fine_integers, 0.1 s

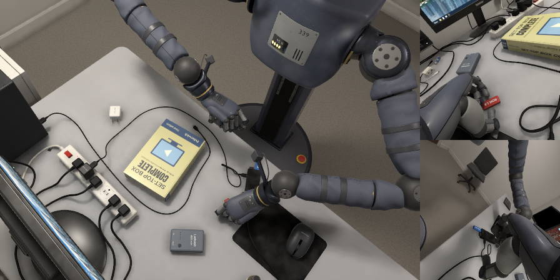R 331 -23 113, 12 29 -95, -24 94 25, 32, tips 16 15 108, 16 79 109, 6 43 74, -10 40 66, -22 40 59. L 486 114 -4, -7 -24 -97, -94 35 -2, 13, tips 17 -27 106, 17 -67 108, 7 -43 74, -10 -40 66, -21 -39 59. Base. Camera 828 217 1028, -41 -25 -88, -62 78 7
33145,-2344,11285,-3284,29456,4140,3169,1561,1456,10830,1552,7937,10885,646,4312,7383,-973,4025,6600,-2159,3952,5948,48563,11356,-374,16730,-24195,2363,1325,1679,-2669,10616,1726,-6685,10761,650,-4303,7411,-982,-3988,6602,-2116,-3928,5930,0,0,0

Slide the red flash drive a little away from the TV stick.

33153,-2342,11279,-3283,29460,4141,3192,1552,1435,10833,1524,7950,10885,647,4313,7395,-973,4022,6585,-2122,3975,5921,48475,11347,-587,16739,-24199,2369,1359,1771,-2677,10686,1716,-6668,10761,651,-4332,7334,-987,-3997,6619,-2091,-3920,5919,-19,0,-1
